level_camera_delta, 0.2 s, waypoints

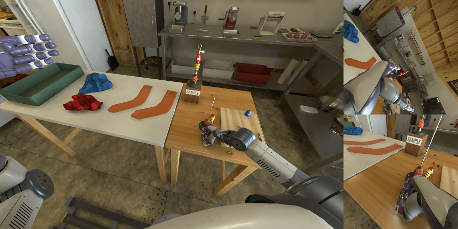R 165 590 368, -50 87 -2, -3 1 100, 3, tips 18 33 106, 18 60 108, 6 44 75, -10 40 66, -21 39 60. L -293 87 283, 97 -7 23, 22 -20 -96, 96, tips 15 12 123, 21 -106 124, 4 -106 125, -13 -107 122, -28 -104 102. Camera 1386, 0 73 69, 100 0 0

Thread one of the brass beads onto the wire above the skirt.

R500500500501500500498t500499500i500498500m500500499r500499500l500500499 L500500500500500500500
